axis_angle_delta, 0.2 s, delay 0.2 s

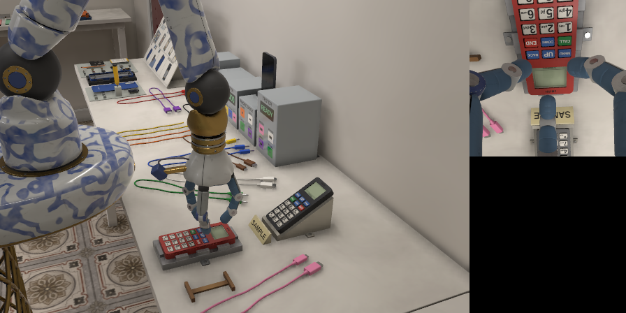R 329 -179 64, -1 0 -100, 55 83 -1, 40, tips 0 -26 147, 26 15 147, -25 14 147. Base. Camera 91 -881 567, 34 83 -45, 93 -38 0

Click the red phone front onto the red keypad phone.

position: 0.3 0.1 0.0; rotation: -0.03 -0.06 1.00 3.7; gripper: 1.3; thumb: 0.0 1.2 0.0; index: -1.3 -0.8 0.0; middle: 1.1 -0.6 0.0
base: 0.0 0.0 0.0
